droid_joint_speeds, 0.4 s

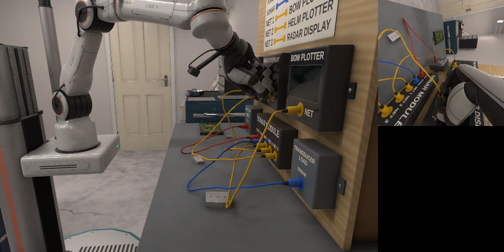R joints 36 28 76 -101 -84 45, 707 -258 1086, 74 -11 -67, 5 99 -11, 2, tips 26 49 154, 26 81 156, 9 64 89, -14 61 80, -31 59 72. Torso joints 456. Base. Camera 449 -959 1175, 5 97 -23, 100 -5 -1

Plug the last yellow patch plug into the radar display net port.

[-0.01, 0.02, -0.03, 0.00, 0.00, 0.01, 1.00, 0.000, 0.000, 0.000, 0.000, 0.000, 0.000, 0.000, 0.000, 0.000, 0.000, 0.000, 0.000, 0.000, 0.000, 0.000, 0.000, 0.000, 0.000, 0.000]
